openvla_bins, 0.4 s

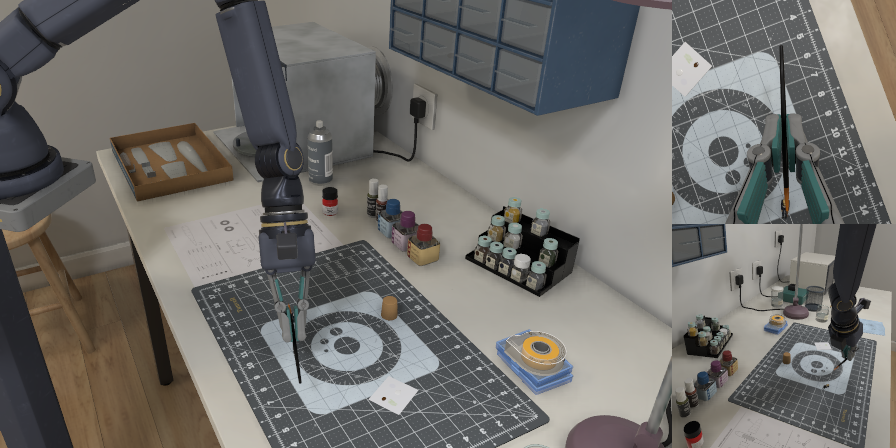R -57 142 833, 8 100 4, -99 8 -13, 4. Camera 614, -1 -86 -51

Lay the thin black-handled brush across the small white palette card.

162 133 114 129 120 123 0
